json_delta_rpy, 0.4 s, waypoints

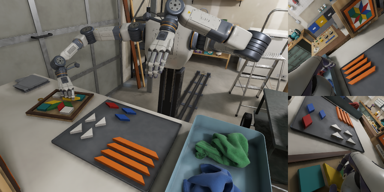R 502 -432 43, 0 1 -100, 49 87 1, 21, tips 17 22 107, 17 70 108, 6 45 63, -10 42 57, -22 42 52. L 525 113 359, 0 0 -100, -100 0 0, 96, tips 15 12 123, 21 -106 124, 4 -106 125, -13 -107 122, -28 -104 102. Base. Camera 1102 347 608, -77 -37 -52, -45 89 3

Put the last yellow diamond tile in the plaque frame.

{"right": {"position": {"x": -0.2, "y": -2.7, "z": -2.4}, "rotation": {"roll": 0.2, "pitch": 1.2, "yaw": -0.7}, "grip": 0.06, "thumb": {"thumb_x": 0.0, "thumb_y": 11.0, "thumb_z": -4.2}, "index": {"index_x": 1.6, "index_y": -11.4, "index_z": -4.5}, "middle": {"middle_x": 0.0, "middle_y": 0.0, "middle_z": -0.1}, "ring": {"ring_x": 0.3, "ring_y": 0.0, "ring_z": 0.3}, "little": {"little_x": 0.4, "little_y": 0.0, "little_z": 0.0}}, "left": {"position": {"x": -0.1, "y": 0.0, "z": 0.4}}, "base": {"forward": 0.1, "left": 0.0, "turn_left": 0.0}}
